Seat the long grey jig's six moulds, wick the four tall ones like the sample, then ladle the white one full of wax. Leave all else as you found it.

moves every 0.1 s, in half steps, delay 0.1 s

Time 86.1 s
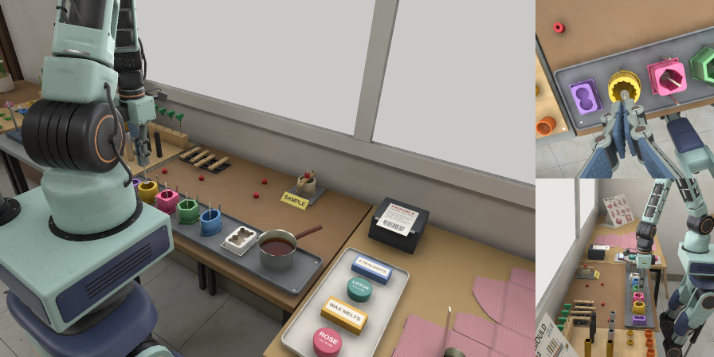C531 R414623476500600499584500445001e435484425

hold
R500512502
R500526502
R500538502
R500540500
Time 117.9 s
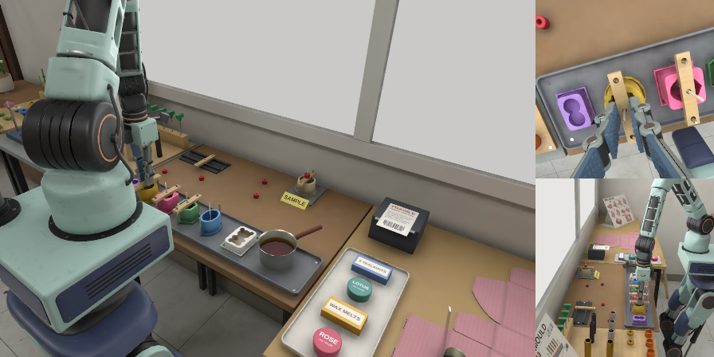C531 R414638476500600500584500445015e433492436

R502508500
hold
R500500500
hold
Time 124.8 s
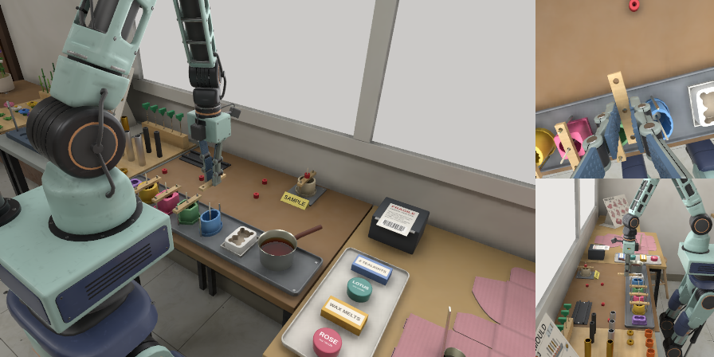C531 R466627459500600501584500446015e459483415

R519490419
R513496442
R508502465
R504504485
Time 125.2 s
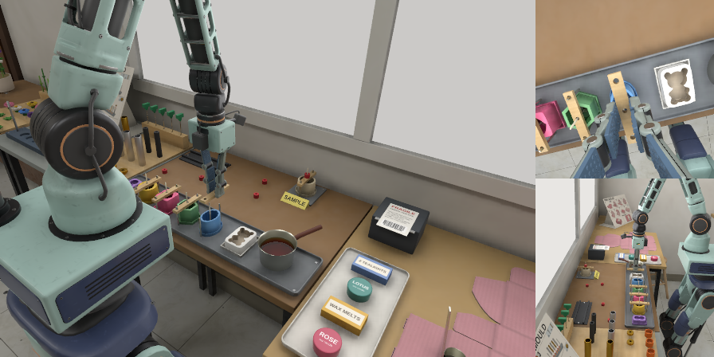C531 R470625444500600500584500445015e458478404

hold
hold
hold
R490502499
R481506496
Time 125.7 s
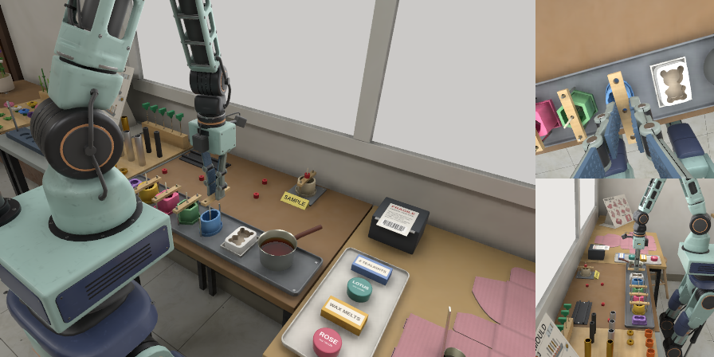C531 R470625443500600500584500445015e458478403

R479510496
R484510498
R492510497
R496508498
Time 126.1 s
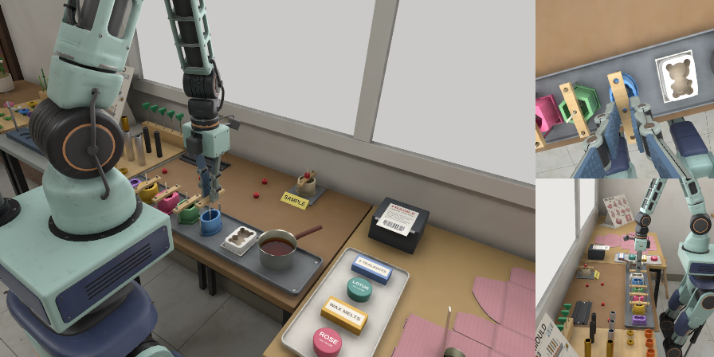C531 R466627442500600500584500445015e457478405

hold
hold
R500500500
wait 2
R500504500
R500508500
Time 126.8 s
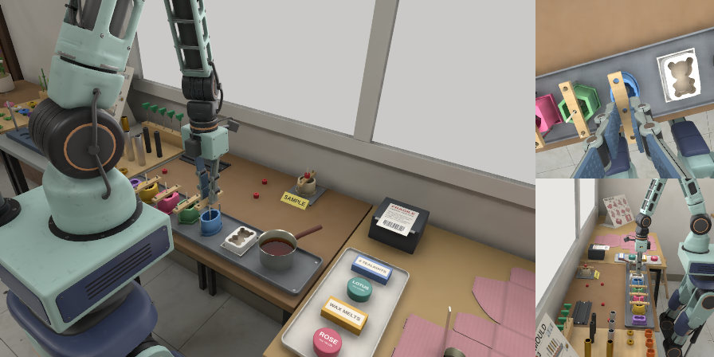C531 R466628442500600500584500445015e457478406

R500510500
R500510500
R500510500
R500510500
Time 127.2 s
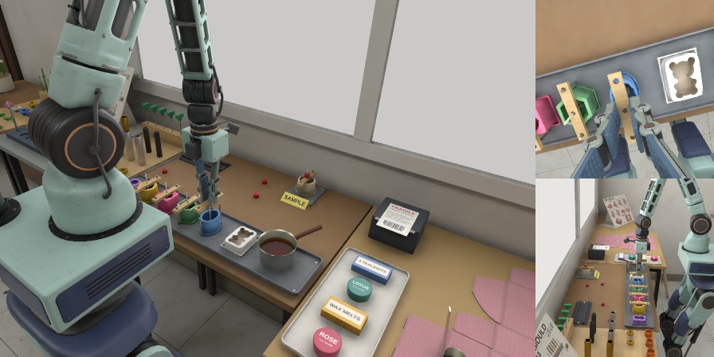C531 R466631442500600500584500445015e458480408

R500512500
R500512500
R500510500
R500510500
